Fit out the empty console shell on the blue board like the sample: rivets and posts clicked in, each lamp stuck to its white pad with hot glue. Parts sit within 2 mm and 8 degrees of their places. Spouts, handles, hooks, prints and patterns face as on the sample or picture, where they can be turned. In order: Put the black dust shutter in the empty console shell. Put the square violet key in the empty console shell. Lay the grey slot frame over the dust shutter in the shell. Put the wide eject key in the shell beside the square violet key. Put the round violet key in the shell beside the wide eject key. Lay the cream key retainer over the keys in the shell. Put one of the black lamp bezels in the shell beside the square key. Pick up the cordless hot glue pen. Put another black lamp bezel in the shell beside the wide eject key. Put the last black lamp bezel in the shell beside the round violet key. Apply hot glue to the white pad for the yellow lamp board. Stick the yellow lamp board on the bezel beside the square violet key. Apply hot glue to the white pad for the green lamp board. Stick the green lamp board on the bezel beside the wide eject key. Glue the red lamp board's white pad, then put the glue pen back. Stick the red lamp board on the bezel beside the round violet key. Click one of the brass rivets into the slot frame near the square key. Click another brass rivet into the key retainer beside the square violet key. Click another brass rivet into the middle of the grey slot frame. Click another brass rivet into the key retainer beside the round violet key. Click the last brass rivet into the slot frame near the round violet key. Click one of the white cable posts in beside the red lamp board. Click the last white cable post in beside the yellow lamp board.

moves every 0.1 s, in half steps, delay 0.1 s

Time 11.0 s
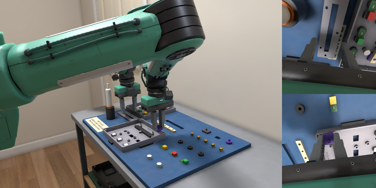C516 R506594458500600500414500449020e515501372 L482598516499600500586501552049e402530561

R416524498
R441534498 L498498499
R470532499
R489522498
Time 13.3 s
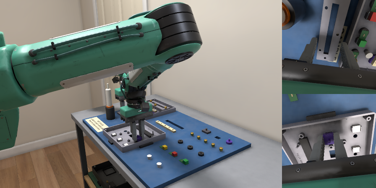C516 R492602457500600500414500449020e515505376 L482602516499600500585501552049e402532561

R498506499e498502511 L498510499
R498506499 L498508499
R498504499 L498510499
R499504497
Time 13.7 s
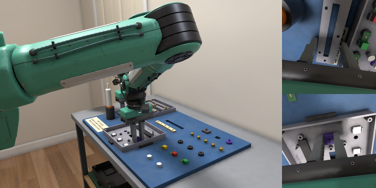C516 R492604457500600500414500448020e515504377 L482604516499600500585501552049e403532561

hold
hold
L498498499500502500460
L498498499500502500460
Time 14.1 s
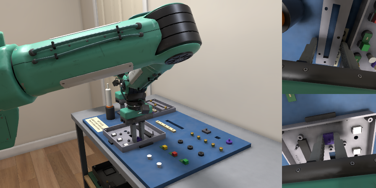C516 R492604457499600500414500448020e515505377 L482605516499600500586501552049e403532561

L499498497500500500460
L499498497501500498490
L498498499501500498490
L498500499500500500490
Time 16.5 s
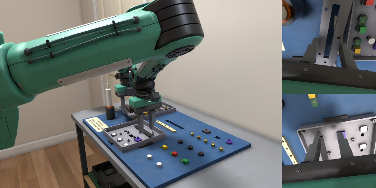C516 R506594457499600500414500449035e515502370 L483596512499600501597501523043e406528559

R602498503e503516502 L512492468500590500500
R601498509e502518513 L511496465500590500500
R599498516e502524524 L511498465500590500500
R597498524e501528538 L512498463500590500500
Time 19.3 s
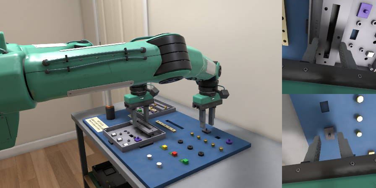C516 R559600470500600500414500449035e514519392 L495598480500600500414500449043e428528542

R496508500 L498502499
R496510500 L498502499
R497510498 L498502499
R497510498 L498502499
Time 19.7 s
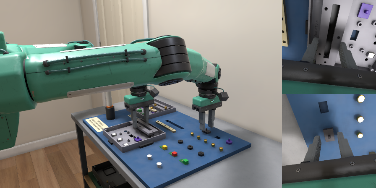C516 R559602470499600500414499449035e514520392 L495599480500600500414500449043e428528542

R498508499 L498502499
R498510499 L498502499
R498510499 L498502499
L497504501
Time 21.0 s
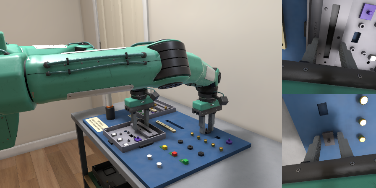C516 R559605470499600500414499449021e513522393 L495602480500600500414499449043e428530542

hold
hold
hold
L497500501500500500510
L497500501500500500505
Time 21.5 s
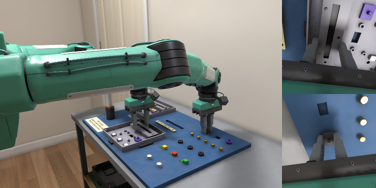C516 R559605470499600500414499449020e513522393 L495602480499600500414499449051e428530542

hold
L498498499
R498494499
R497478498
R490460497
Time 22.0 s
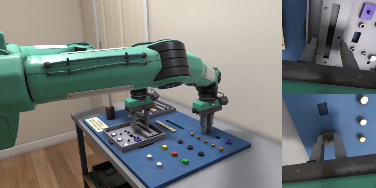C516 R559605470499600500414499449020e514521392 L495602480499600500414499449048e428530542

R476448486
R459448472
R437464457
R418484450 L498494499
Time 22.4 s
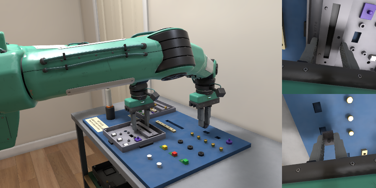C516 R553595467500600500414500449020e516512382 L495602480499600500414499449048e428530542

R406496455e505470443 L500482500
R402498467e501472459 L499468509
R398498481 L494466538
R394500492 L494470570
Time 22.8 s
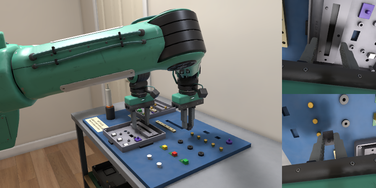C516 R534594458500600500414500449020e516505371 L496598481499600500414499449048e427528544

R395500506 L501482595e461490535
R395498518 L515494599e468490528
R397498526 L540500574
R400500530500500500500 L562502540
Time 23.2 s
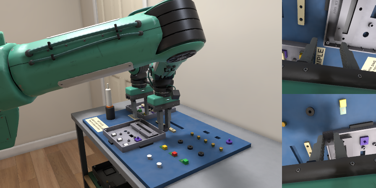C516 R512594460500600500414500449020e515502374 L497595500499600499414499449048e421526549

R401500531e490488554 L570508506
R404504530 L561520486
R421516526 L536528486
R441530519 L514528492
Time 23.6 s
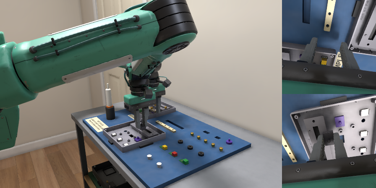C516 R491595466500600500414500449020e513500385 L511598502499600499414499449048e429529542

R469532510 L502516497
R487526502
R496514500
hold
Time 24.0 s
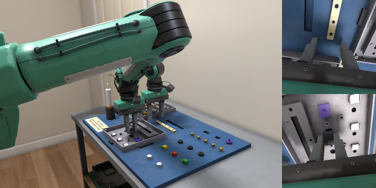C516 R485601468500600500414500449020e512503389 L512602502499600500414499449048e429530541

L498498499
hold
hold
R499502497498498499500
R499506497
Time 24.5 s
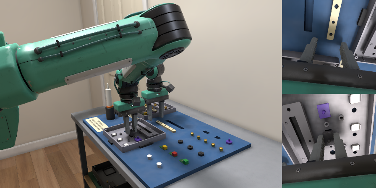C516 R486601468500600500414500449020e512504389 L512602502499600500414499449048e429530541

R498510499
R498510499
R499508497
R499506497
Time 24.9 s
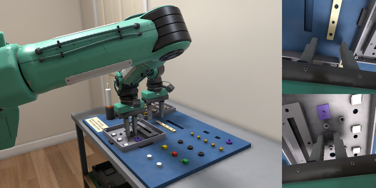C516 R485603468500600499414500449020e512505390 L512602502499600500414499449048e429530541

R498504499
hold
hold
R498502499500500500510
R498502499500500500505
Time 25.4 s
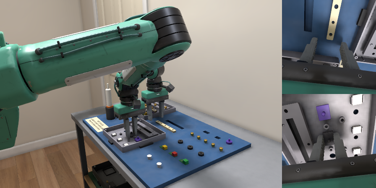C516 R485604468500600499414499449021e512505390 L512602501499600500414499449048e429530541

hold
hold
R498492499501500498510
R498480499
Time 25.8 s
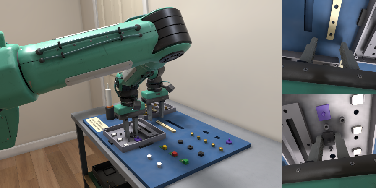C516 R485604468500600499414500448028e512505390 L512602501499600500414499449048e429530541

R502466497
R518452489
R538446482e502472464
R564462472
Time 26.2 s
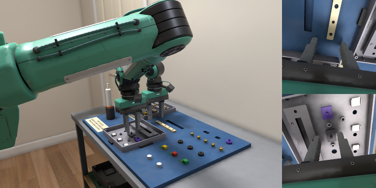C516 R490595467501600500414500449035e513500385 L512602502499600500414499449048e429530541

R584482465
R595496460
R597498459 L499498497500500500480
R596498461 L501492494
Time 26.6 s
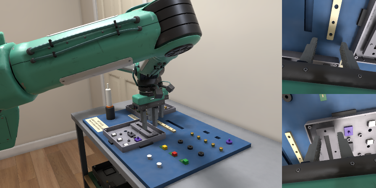C516 R509593459500600500414500449035e515501373 L512602501499600500414499449047e429530541

R596498465e506512466 L506488485
R598500466 L519490467501498498500
R598498471 L529496450
R600500474 L531500442
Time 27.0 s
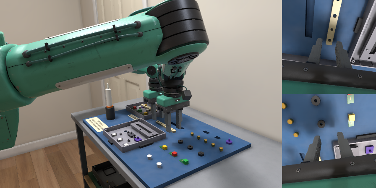C516 R531593452500600500414500449035e516504366 L516600495500600500415500448028e434530536

R601498477 L528502447e537502452
R601498482 L519504463
R600498486 L509504480
R600498491 L502504492
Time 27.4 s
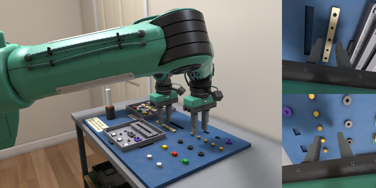C516 R553594448500600500414500449035e517509366 L521601487500600500415500448028e439531529

R598500494501500498500
R583510497 L497498501
R564520497
R535522499
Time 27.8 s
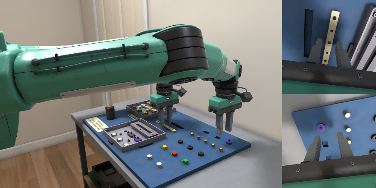C516 R571596447500600500414500449035e517516373 L521602486500600500415500448028e439531529

R514520499
R502512501
hold
R497498501500500500500
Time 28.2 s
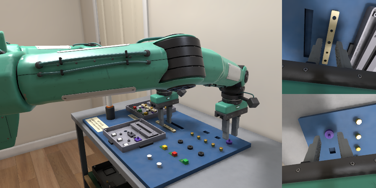C516 R573600447500600500414500449035e517518375 L521602486500600500415500448028e439531529

hold
hold
R496496500
hold
hold
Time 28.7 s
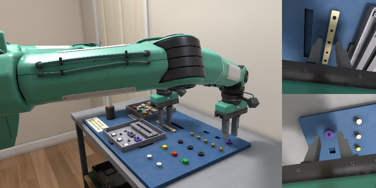C516 R573599447500600500414500449035e517518375 L521602486500600500415500448028e439531529

L496498502
hold
hold
hold
R497510501 L497506498
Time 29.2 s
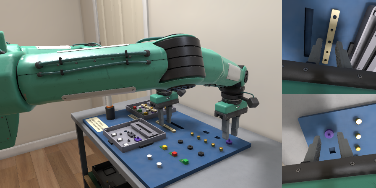C516 R573599447500600500414500449035e517518375 L521602487500600500415500448028e439531529

R497524501 L497514498
R497528501 L498516499
R498522499 L498512499
R497510498
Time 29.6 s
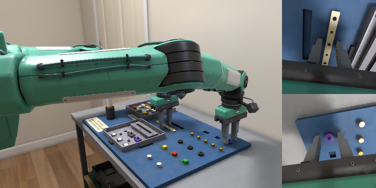C516 R573605447500600500414500449035e517521376 L521605486500600500415500448028e439533529

R496502500
L497498501
R497498501500500500465 L496498502500500500472
hold
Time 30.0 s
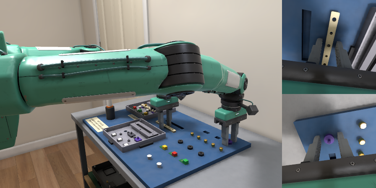C516 R573605447500600500414500449035e517522376 L521605486500600500415500448014e439533529

L497498501
hold
hold
hold
R498482499 L497482501
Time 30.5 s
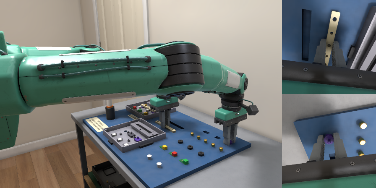C516 R573606447500600500414500449020e517522376 L521605486500600500415500448013e439533529

R496464500 L494466506
R481446505e498466499 L484450521
R464440511 L474448538
R435454520 L461462560e463478548
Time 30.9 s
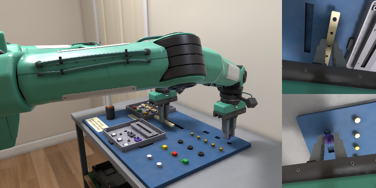C516 R570596448500600500414500449020e517514374 L518596491500600500415500448013e436529534

R413476531 L451484578e454486556
R401492535 L447496587e448496558
R399498534 L446498586e442502557
R397494535 L447494587e440496553
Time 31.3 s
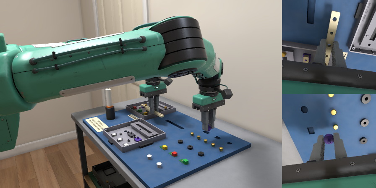C516 R551593455501600500414500449020e516509371 L508594508500600500415500448013e424526547

R395498534 L448498583
R398498536 L453502574
R399500534 L461504560
R399498534 L474504541
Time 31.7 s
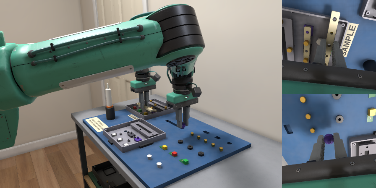C516 R529593462500600500414500449020e516504375 L498595524500600500415500448013e411526556

R400498533 L484506523
R400498533 L492504509502500501500
R400498533
R398498533e485490554
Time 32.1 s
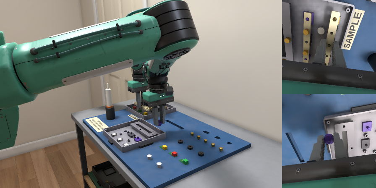C516 R508593470500600500414500449020e514502383 L496596527499600500415499448013e409527557

R398498533e482490559
R400500533e482496559
R406504531e481496558
R423522525e483508553
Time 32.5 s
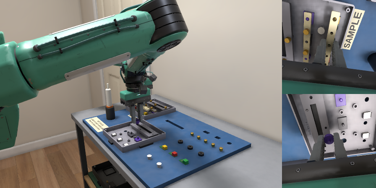C516 R487593477500600500414500449020e510499395 L496596527499600500415499448013e409527557

R445536519e488522544
R470536508
R488528500
R497514498
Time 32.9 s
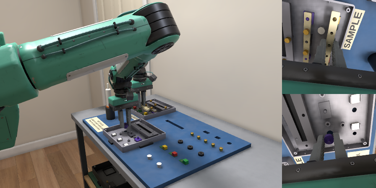C516 R479601480500600500414500449020e508503401 L496596527499600500415499448013e409527557

R499504497
L498498499
hold
hold
